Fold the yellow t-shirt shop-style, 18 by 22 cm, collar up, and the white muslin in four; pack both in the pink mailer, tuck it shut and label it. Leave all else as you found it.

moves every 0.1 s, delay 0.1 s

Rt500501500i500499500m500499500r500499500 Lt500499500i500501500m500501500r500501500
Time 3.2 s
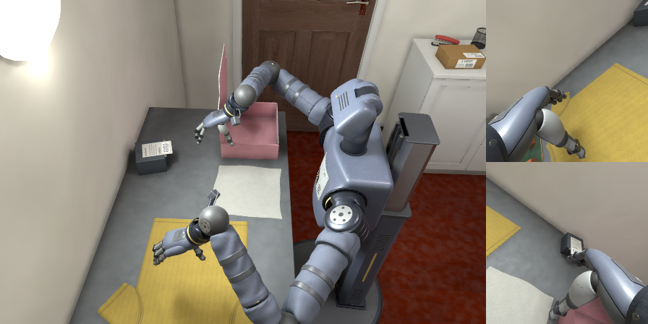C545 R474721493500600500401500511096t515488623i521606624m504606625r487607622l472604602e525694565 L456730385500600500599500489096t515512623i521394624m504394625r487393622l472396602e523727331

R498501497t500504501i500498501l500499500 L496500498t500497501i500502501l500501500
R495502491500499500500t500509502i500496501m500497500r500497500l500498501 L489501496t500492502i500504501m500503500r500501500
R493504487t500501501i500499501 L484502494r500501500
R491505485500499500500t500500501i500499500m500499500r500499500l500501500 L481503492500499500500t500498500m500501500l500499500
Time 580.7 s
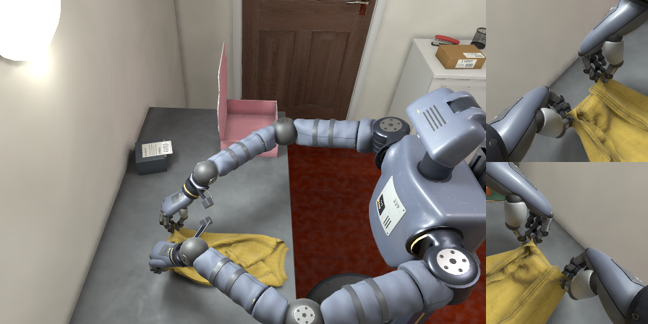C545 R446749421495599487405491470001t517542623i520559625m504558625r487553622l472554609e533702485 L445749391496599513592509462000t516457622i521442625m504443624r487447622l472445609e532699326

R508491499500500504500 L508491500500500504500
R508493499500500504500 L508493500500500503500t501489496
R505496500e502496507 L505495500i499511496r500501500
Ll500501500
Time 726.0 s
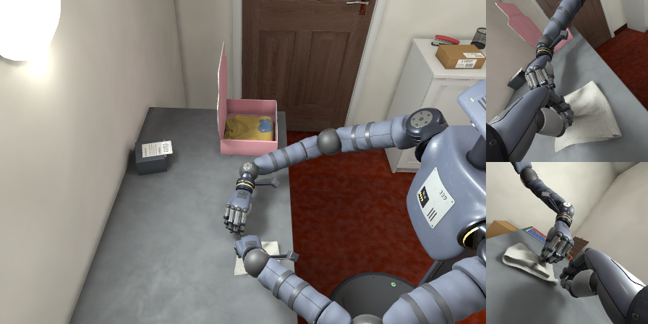C545 R497760425486574434483433428000t514543624i522552625m504550625r488551622l472553610e578723497 L508762402498599510515511402000t516456622i522444625m504445624r487448622l472446609e566705320

hold
hold
hold
L499500500
L498500500
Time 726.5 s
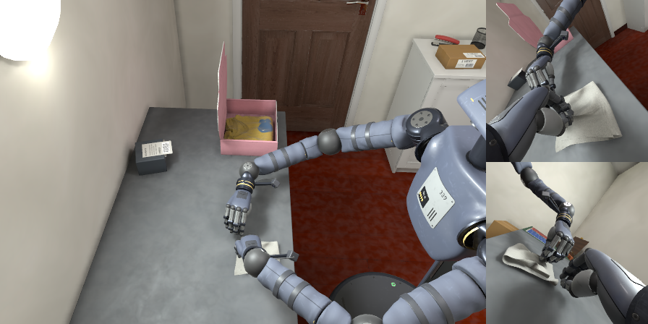C545 R497760425486574434483433428000t514543624i522552625m504550625r488551622l472553610e578723497 L508762402498599510515510402000t516455622i522443625m504445624r487448622l472446609e566704320

L498499500
L497499500
L496499500
L496499501
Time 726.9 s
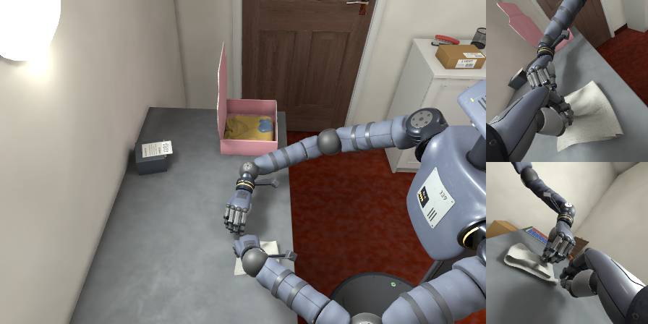C545 R497760425485574434483433428000t514543624i522552625m504550625r488551622l472553610e578723497 L506762402498599510515510402000t516455622i522443625m504445624r487448622l472446609e566704320

L496499501
Ri499497499 L495499500
L496499499
L498499500
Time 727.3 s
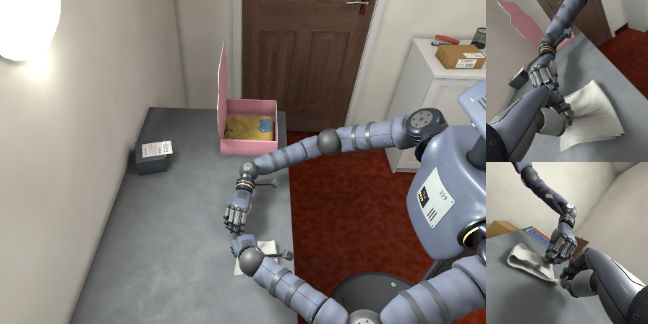C545 R497760425485574434483433428000t514543624i521552625m504550625r488551622l472553610e578723497 L504761402498599510515510402000t516455622i522443625m504445624r487448622l472446609e565704322

hold
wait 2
L499500500
L498500499
L497500499
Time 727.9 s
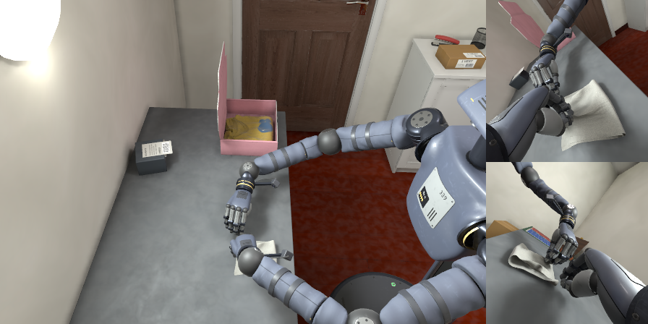C545 R497760425485574434483433428000t514543624i521552625m504550625r488551622l472553610e578723497 L504761402498599510515510402000t516455622i522443625m504445624r487448622l472446609e565704323

L497500500
L496500500
L496501499
L496502499
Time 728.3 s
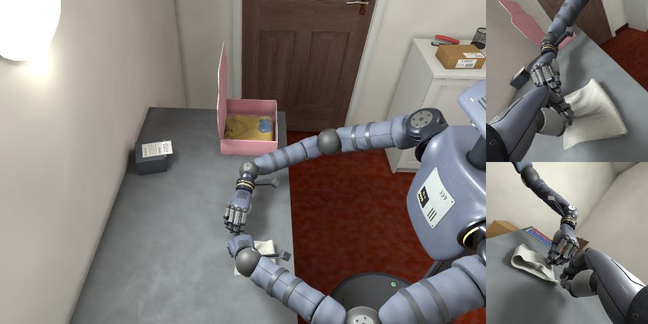C545 R497760425485574434483433428000t514543624i521552625m504550625r488551622l472553610e578723497 L502761402498599510515510402000t516455622i522443625m504445624r487448622l472446609e564704324

L497503499
L498504499
L499504499
L499504499
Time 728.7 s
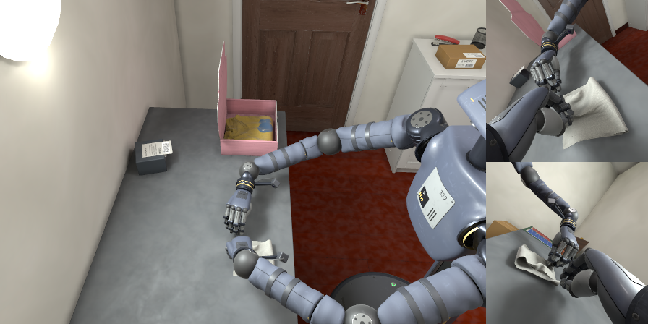C545 R497760425485574434483433428000t514543624i521552625m504550625r488551622l472553610e578723497 L501763401498599510515510402000t516455622i522443625m504445624r487448622l472446609e564705325

L500503500
Ri500498500
hold
L500500500
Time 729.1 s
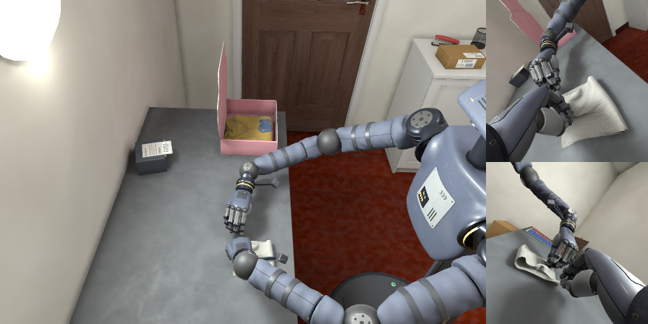C545 R497760425486574434483433428000t514543624i521553626m504550625r488551622l472553610e578723497 L501764401498599510515510402000t516455622i522443625m504445624r487448622l472446609e564706326

Ri500497499
R500499500501500500500
R501498501504500499500t500501499i500499499m500501500r500501500l500501500 L500501500t501494497i499508497m501501500r500499500l500499500
R502496502507500498500t500497500i500503500m500503500r500504500l500504500 L499501500t500504501i499501499m500497501r500494500l500494500
R503494501509501497500t500494500i500506500m500505500r500505500l500505500 L499501500498500500500t499511502i499496500m500494501r500491500l500493500
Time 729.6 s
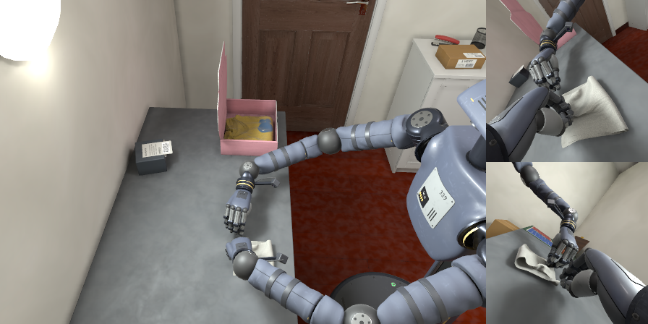C545 R497759426486576436483435426000t514542624i522552626m504551625r488551622l472553610e577722498 L501764401498599510515510402000t516455622i522443625m504445624r487448622l472446609e564706326

R503493501509502497500m500505500r500505500l500505500 L499501500497500500500t499512502i499495500m500494501r500492500l500493500
R503494501509502497500 L499501500497500499500t500512502i500493501m500494501r500493500l500493500
R503495502510502497500t500498501m500502501r500502500 L500500500497500499500t500507501
R503495501509503497500 L500500500497500500500t500508500i500496500m500495500r500495500l500494500
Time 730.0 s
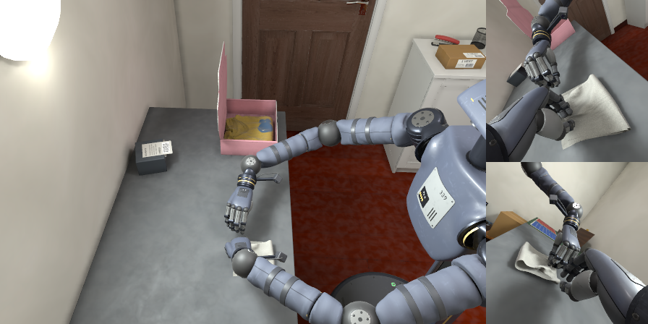C545 R498757427488584448479446418005t514537624i522557626m504556625r488557622l472559610e577716503 L500765401499600507515507401013t515466624i521439625m504439625r487439622l472438609e563705328

R503495500509503497500m500501500r500501500l501501500 L500501501497500500500t500507500m500497500
R504495499508503497500t501500500m500501500 L500500501497500500500t500508500i500496500m500496500r500496500l500495500
R504495500507504497500m500502500r500501500l500502500 Lt500507500i500496500m500497500r500497500
R504497500506504497500m500501500 L500499500499500500500
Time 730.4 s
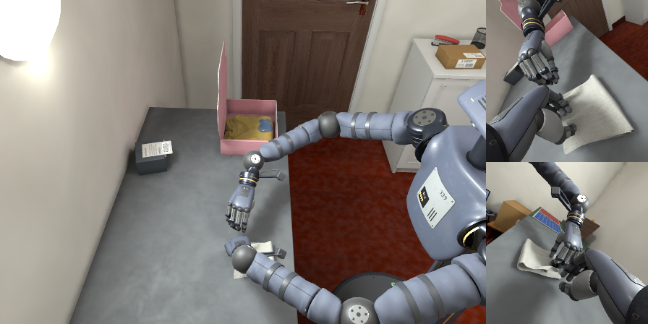C545 R500755427490591460473459413007t514536624i522558626m504557625r488558622l473560610e576710507 L500765402499600502515502401025t515474624i521434625m504434625r487434622l472431609e563704329

R505497499504504497500t500499500i499501500m500501500r500501500 L500497500t500500501i500499500
R505497498503505498500 L501494500e498493498
R505498499503506498500t500499500i500501500m500501500r500501500l500501500 L502491499t501495500i500502500m500501500r500506500l501506500
R505498499502506498500t500499500r500501500 L503490498501496500500t501488497i500507498m500504499r500507500l501507500
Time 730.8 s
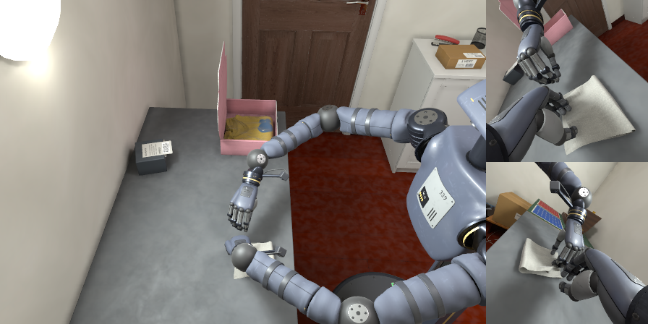C545 R502754427491594467465466413008t515535624i521558626m504559625r488559622l472561610e576705509 L500764402499600501515501401030t515477625i521432625m504432625r487432622l472429609e562702329

R505499497502506498500t500499500i500501500m500501500r500501500e499488505 L505490497501491500500t500497499i500501500m501500500r500502500l500502500
R505498496502507498500r500501500e499484506 L506489495502489500500m500500501r500496500l500497500
R505498496501508498500t500499500i500501500m500501500r500501500l500501500 L507489495502488500500t499505501m500499500r500496500
R506499496501509498500 L507492495502487500500t500498500i500501500m500501500
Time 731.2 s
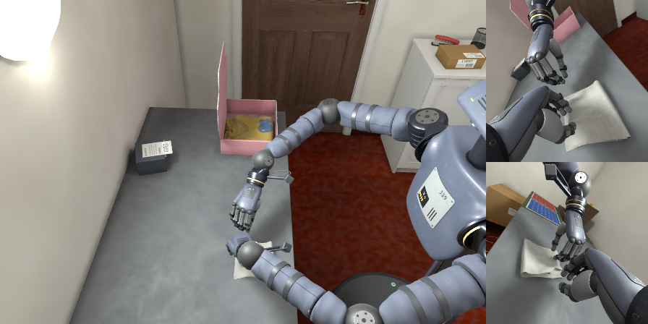C545 R504754427491595471455471415010t515534624i521559626m504560625r488560622l472562610e576700512 L502759400499600503525503403023t515471623i521434625m504433625r487435622l472433610e563699322

R506499496501509498500t500499500i500501500m500501500r500501500 L507493496502487501500t500499501m500502500r500501500l500501500
R505498495501510498500 L507494495502487501500t500496500i500503500m500502500
R506499494501510498500t500499500i500501500m500501500r500501500l500501500 L507495494503486500500t500499500i500501500r500502500
R506499494500510498500 L507496494504486500500t500496499i500502500m500501500
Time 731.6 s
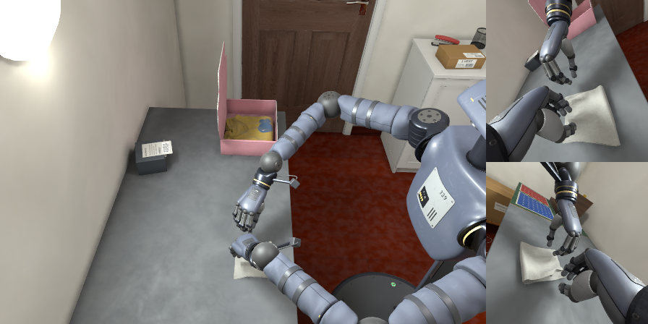C545 R506753425490596474443473422012t515533624i521560626m504561625r488561622l472563610e575693513 L505756398497600505544506410021t515471624i521435625m504435625r487434622l472432610e566696314

R506499494500510498500i500501500m500501500r500501500 L506496495504486500500t500501500i500501500l500501500e505493487
R506499494500511498500 L506496495504487500500t500497499i500502499r500501500
R506500493500511499500t500499500m500501500l501501499 L506497495504487500500t500500501i500501500m500502500r500501500l500502500
R505500494500511499500 L506498495504487499500t500497500i500502500r500501500
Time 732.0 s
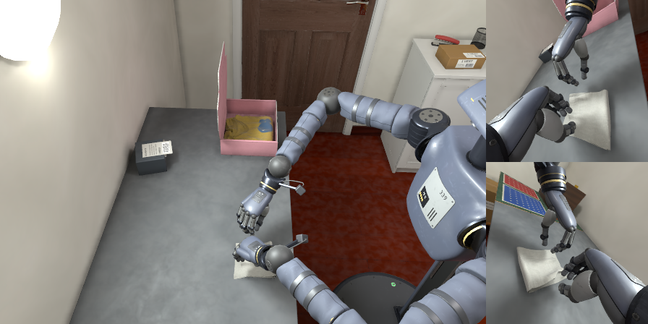C545 R509753422489596476431475432014t515532624i521561626m504562625r488562622l472564610e575691514 L508754396495599510561512422018t515469624i521437625m504436625r487435622l472433610e569693307

R504499493499511499500i500501500r500501500l500501500 L506498496504488500500t500501501i500500501r500501500
R504500493499510499500 L505499495504489500500t500497499i500502499m500502499
R505500494500509500500 L504499496504490500500t500501500i500499500m499500500
R503500497500506500500 L502500498503494500500i500499500
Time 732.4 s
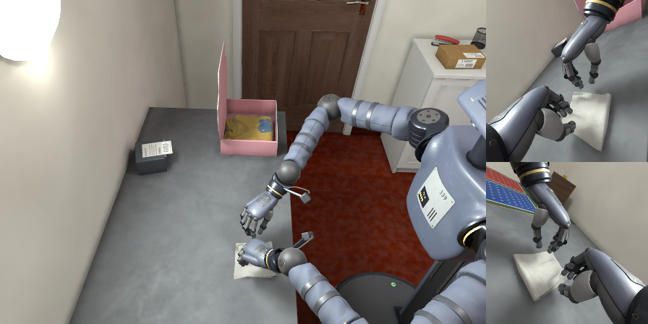C545 R511753419487596477421476444016t514532624i521562626m504562625r488563622l472565609e576698513 L510753394492599515574516435015t515468624i521439625m504438625r487437622l472435610e572696303

R501500499 L501500500501498500500m500499501
hold
hold
R500502495499502502500r500499500 L501502501502497502500m500501499r500501500l500501500
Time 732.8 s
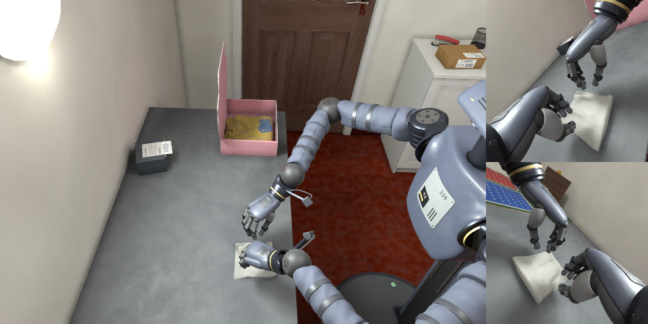C545 R512753419485596478418476448016t514532624i521562626m504562625r488563622l472565609e576700512 L511753394491598517578517440016t515468624i521438625m504437626r487437622l472435610e573698302

R500503491497505503500i500499500l500499500 L502504501505495505500
R500505489497506504500 L503506501506494506500t500496499i500502499m500502499
R499505490497507504500 L502505501506494506500t500501500i500499500m500499500
R499506491497506503500 L502507502505495505500t500496499i500502500m500501500
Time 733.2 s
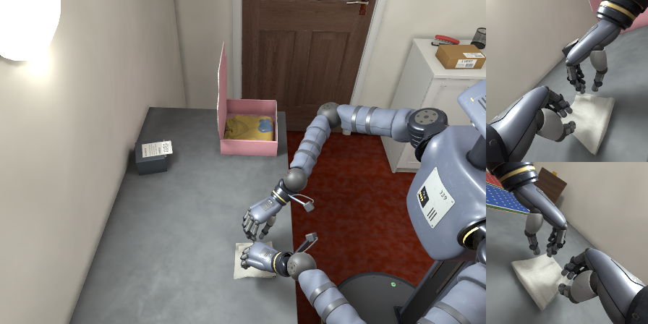C545 R511754415480595476416471454015t514532624i521562626m504562625r488562622l472564609e577705510 L511754394485596522580525446015t515468624i521438625m504438625r487438622l472436610e576703300

R499507493498504503500t501501500m500499500 L502508502504496504500t501491497i500505499m500502499
R500509496499503502500e501509495 L501509501503497503500t501484495i500509498m500504499
R500508497 L501508501t501487496
R500509499 L501509500t499509503i500495501m500498501
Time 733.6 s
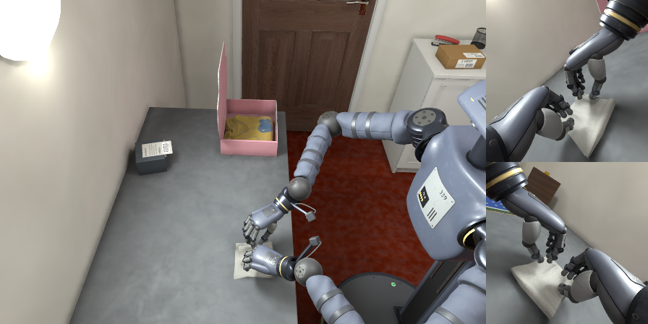C545 R511757412475593475414466461014t515532624i521561626m504562625r488562622l472564609e578712507 L511758395477594527582534453002t516459621i521443624m504440624r487438622l472436610e581711300

R500510500 L500509500
R500510500 L500510500
R501509500 L500509500e500502501
R501505500 L500505500
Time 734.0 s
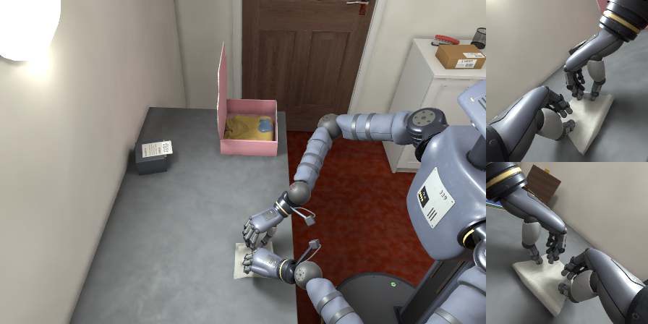C545 R511761412475593475414466461014t515533624i521561626m504561625r488562622l472564609e578714506 L511762395477593527582534453013t515466624i521439625m504439625r487438622l472436610e582714301

R500501500
hold
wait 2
R500501500 L500502500
R500502500
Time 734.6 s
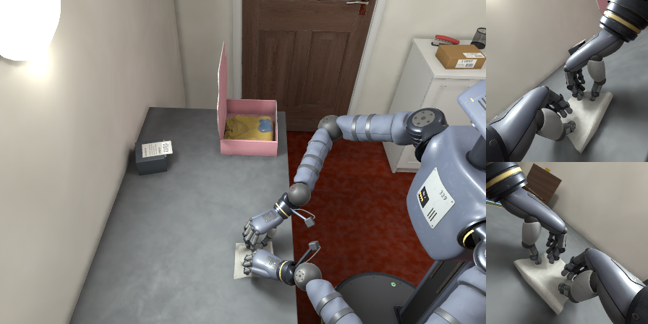C545 R511763412475593475414466461014t515533624i521561626m504561625r488562622l472564609e579715506 L511763395477593527582534453014t515467624i521438625m504438625r487438622l472436610e581714301

R500502500 L500501500
hold
R501501500
L500501500
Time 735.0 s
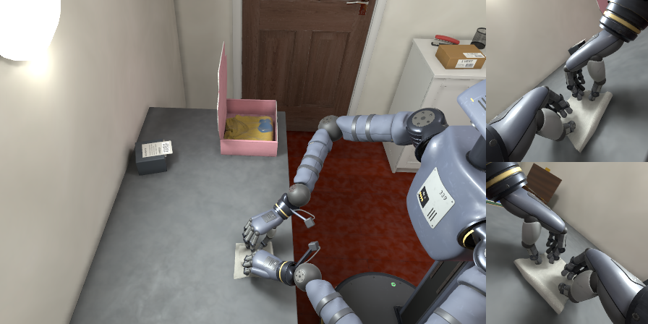C545 R511763412475593474414466461014t515533624i521561626m504561625r488562622l472564609e579715506 L511763395477593527582534453014t515467624i521438625m504438625r487438622l472436610e581714301

R500502500
Rt500499500
R500502499 L500501500
hold
R500502500t499498501
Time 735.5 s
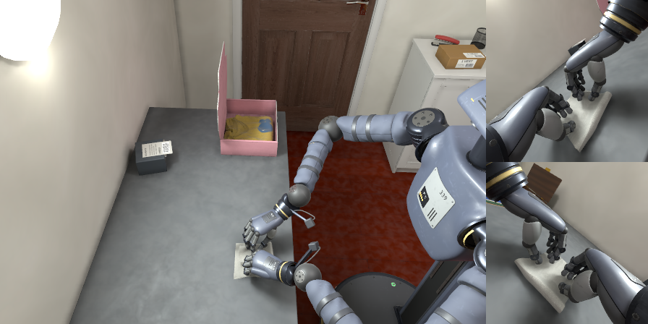C545 R511764412475593474414466461013t515534624i521561626m504561625r488562622l472564609e579715506 L511764395477593527582534453014t515467624i521438625m504438625r487438622l472436610e581714301

L500501500t500501501
R501502500t499497501 L501501500
R502502500 L502501500t500502501
R503502500t500496501 L503501500
R504502500t500495501 L504501500
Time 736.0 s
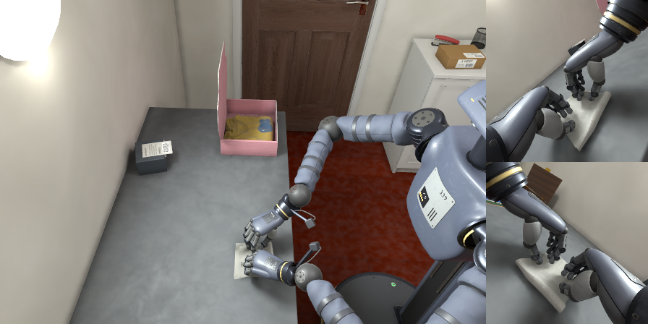C545 R512764412475593474414466461012t515534624i521561626m504561625r488562622l472564609e579716506 L512764395477593527582534453013t515466624i521438625m504438625r487438622l472436610e582715301

R506502500 L506501499
R507502500t500494501 L507501499t500504500
R507501500 L507501500
R508501500t500494501 L507501500
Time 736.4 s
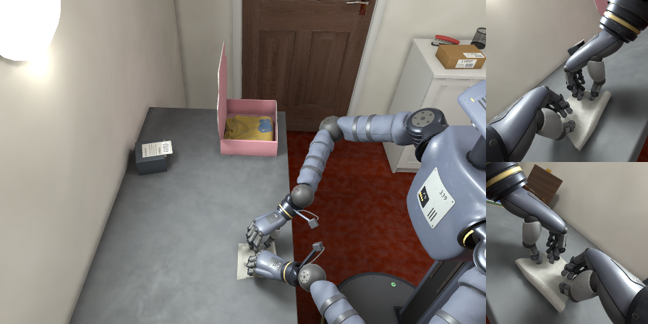C545 R514764411475593474414466461013t515534624i521561626m504561625r488562622l472564609e580716507 L515764395477593527582534453013t515466624i521438625m504438625r487438622l472436610e583715300

R508502500 L507501500t500504501
R507502500t500495501 L507501500t500504501
hold
R501502501 Lt500504501
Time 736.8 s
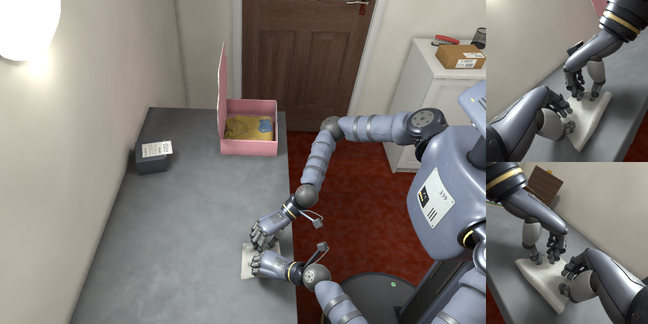C545 R517764411475593474414466461014t515532624i521561626m504561625r488562622l472564609e581717507 L518764395477593527582534453014t515467624i521438625m504438625r487438622l472436610e585716299

Rt501495501
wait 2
R501503500 L501502499t501504502
R503503500t500496501 L502502499
R505503500 L504501500t501505502
R506503500t499495501 L506502500
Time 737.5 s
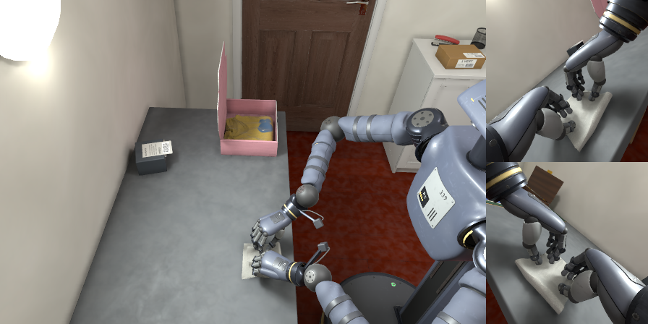C545 R518764411475593474414466461014t516532624i521561626m504561625r488562622l472564609e582717508 L518764395477593527582534453013t515467625i521438625m504438625r487438622l472436610e585716299

R508502500t499495501 L507502500
R509502500 L509502500
R511502500 L510502499t500506500
R512502500 L511502499
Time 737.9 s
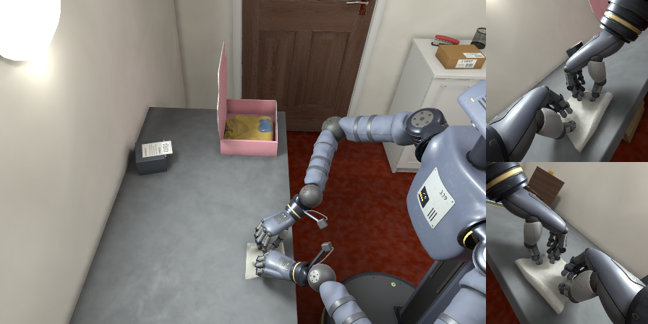C545 R521764411475593474414466461014t515533624i521561626m504561625r488562622l472564609e583718509 L521764395477593527582534453014t515467625i521438625m504438625r487438622l472436610e586717298

R513502500 L512502499
R513502499t499495501 L513501499
R513501500 L513501499
R514501500 L513501500
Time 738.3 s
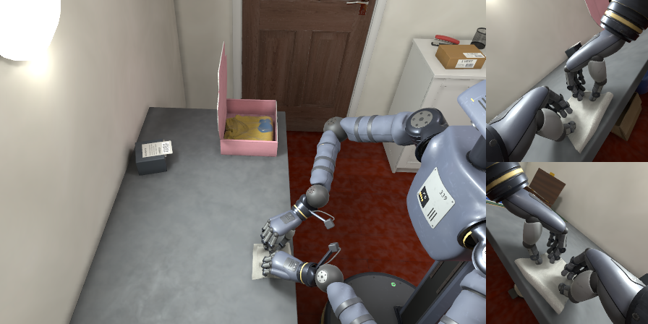C545 R526764411475593474414466461014t515532624i521561626m504561625r488562622l472564609e585720510 L526764395477593527582534453015t515468624i521438625m504438625r487438622l472436610e589718296

R513502500t500495501 L512501500t499505501
R512502499 L511501499t499504501
R511502499 L510501499
R509502500t500496501 L508502500
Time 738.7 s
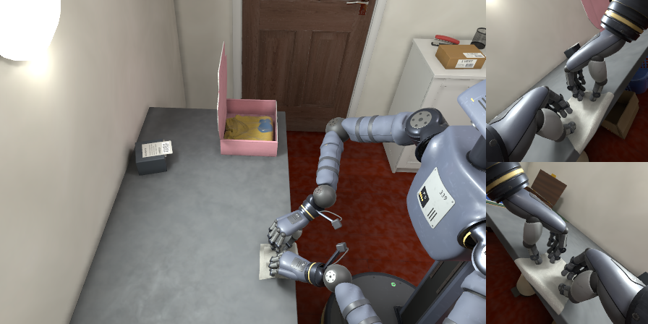C545 R532764411475593474414466461015t515532624i521561626m504561625r488562622l472564609e587721511 L531763394477593527582534453016t515469624i521438625m504438625r487438622l472436610e592720294

R507502500 L506502500t500503501
R506502500 L505501500
L503501500
hold
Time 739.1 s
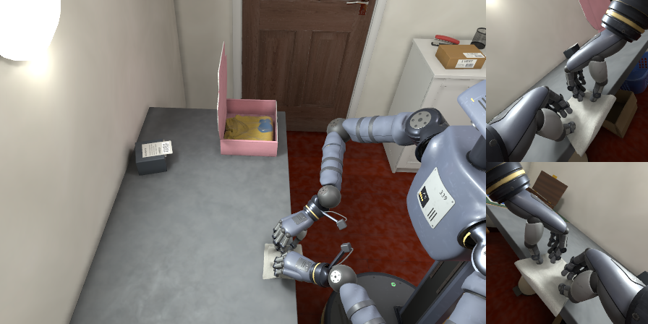C545 R535764410475593474414466461014t515532624i521561626m504561625r488562622l472564609e589722511 L534763394477593527582534453015t514469624i521438625m504438625r487438622l472436610e593720294

Rt500496501 Lt501503501
hold
R500500501m500501500 L500500500
R501495501501500501500 L501495500500500501500
R501489501501500502500t500495501i500501500r500501500l500501500 L501489500t500504500i500499500m500499500r500499500l500499500
R502486501499501503500t500499500m500501500 L502486500501499502500t500501500
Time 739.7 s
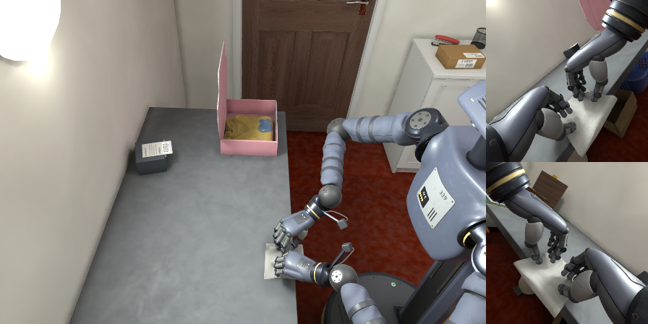C545 R535763411475593475414466461017t515530625i521561626m504562625r488562622l472564609e589722511 L535763394476593527582534453017t515470625i521438625m504438625r487438622l472436610e593720293

R504488502498501503500i500502500m500502500r500502500l500502500 L503488500502499502500t500500499i500498500m500498500r500498500l500498500
R507492501497501504500t500502499 L506492499504499503500t500499499
R509493501495501505500t500499499i500503500m500503500r500503500l500503500 L508493499507498505500t500501499i500497500m500497500r500497500l500497500
R512494501492502506500 L511494498509497506500
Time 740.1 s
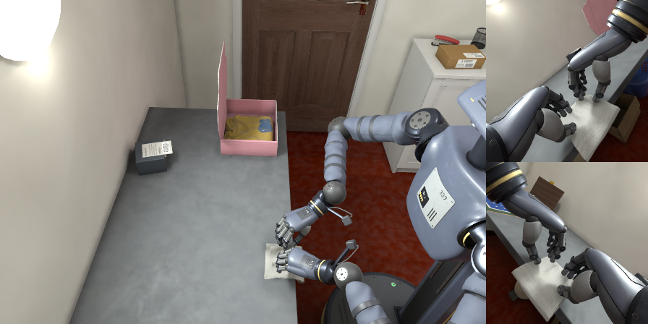C545 R537758411470591473416461463019t515529625i521563626m504564625r488564622l472566609e590722513 L536758394473592530581538456019t515471624i521437625m504437625r487436622l472434610e595720292

R514495501491503508500t500497500i500503500m500503500r500503500l501503500 L514495497510497507500t500503500i500497500m500496500r500497500l500497500
R515497500490504510500i500503500l501503500e524515504 L516496498511497509500
R515498500490504511500t500497500i500503500m500503500r500503500l500504500e526515503 L515498498511497510500t500503500i500497500m500497500r500497500l500497500
R514500501492503510500i500503500e527516501 L514500497509497510500
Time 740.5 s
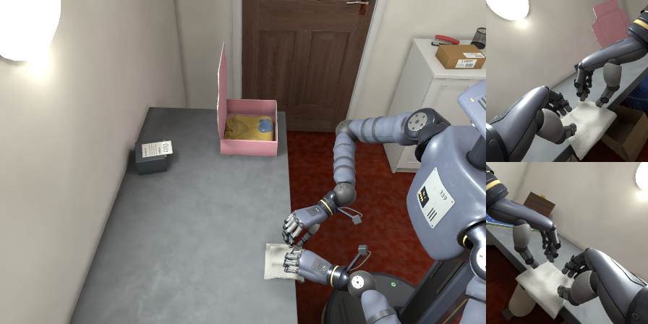C545 R542755411458583463420447473025t515527624i521567626m504567625r488567622l473569609e600727515 L542755394462583541578553466025t515473624i521433625m504433625r487433622l472431610e607727290

R513502501493503511500t500497500i500503500m500503500r500503500l500502500e526516499 L513502498508497510500t500503500i500496500m500497500r500496500l500496500
R513504500494503511500t500497500m500503500r500503500l500502500e525515498 L513503499508497510500e535518506
R513505500494503511500t500497500i500503500m500503500r500503500l500503500e524514496 L512505498507497510500t500504500i500497500m500497500r500497500l500497500
R512506501495503511500t500497500r500503500 L512507498506497511500
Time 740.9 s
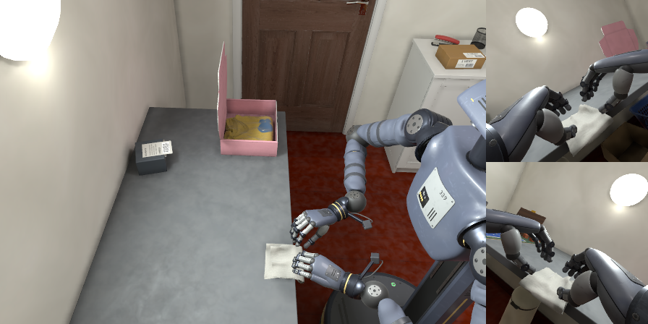C545 R548755411444570456428432483031t515524624i521570626m504570625r488571622l472572609e611734515 L547755393448570549570568477032t515476624i521429625m504430625r487429622l472427610e623735291

R512507500496503512500t500497500i500503500m500503500r500503500l500503500 L512508498505496511500t500504500i500497500m500497500r500497500l500497500
R510508500496503512500 L510509498505496511500
R508510501497503511500t500497500i500503500m500503500r500503500l500503500 L508509498505497511500t500503500i500497500m500497500r500497500l500497500
R506510500497503511500 L505509500504497511500
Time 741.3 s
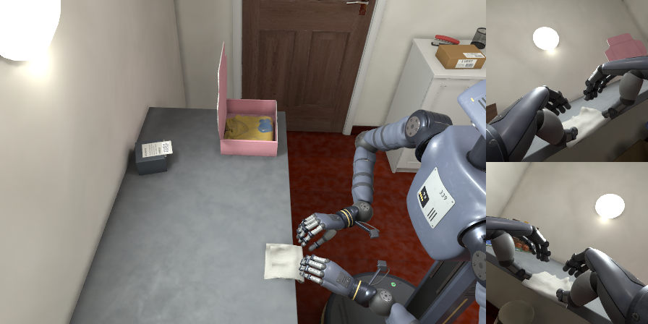C545 R552758412431556455440420492038t515520624i521573626m504574625r487574622l472576609e620739513 L552758392435556551559580487039t515480624i521426625m504427625r487426622l472424610e639742297

R504509500497503512500t500497500i500503500m500503500r500503500l500503500 L503509500503497511500t500503500i500497500m500497500r500497500l500497500
R502510500498503511500 L502510500503497511500
R501511500499503510500t501497500i500503500m500503500r500502500l500503500 L501510500503497511500t500503500i500498500m500497500r500498500l500497500
R500511501499503510500 L500511500502497511500
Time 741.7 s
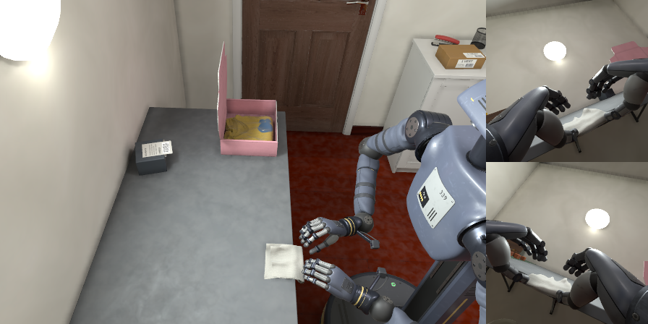C545 R554762412421542456455411498044t514518624i521577626m504577625r487577622l472579609e623743509 L553762392425542551546589494045t515483624i521423625m504423625r487423622l472421610e641745300

R500512501499503510500t500497500m500502500r500502500l500502500 L500512500502497510500t500502500i500498500m500498500r500498500l500498500
R500513500500503510500t500498500 L500512500502498509500
R500512500500503508500i500501500 L501511500501498508500
R500506499500501505500 L500507500500498505500
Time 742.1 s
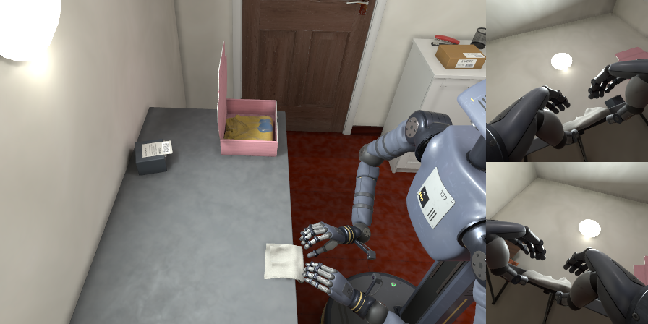C545 R554766412413528459469405500049t515515624i521578626m504579626r487579622l472581610e623747504 L553766392417528549531595498049t515485624i521421625m504421625r487421622l472418610e638748304

hold
R500500501
hold
hold
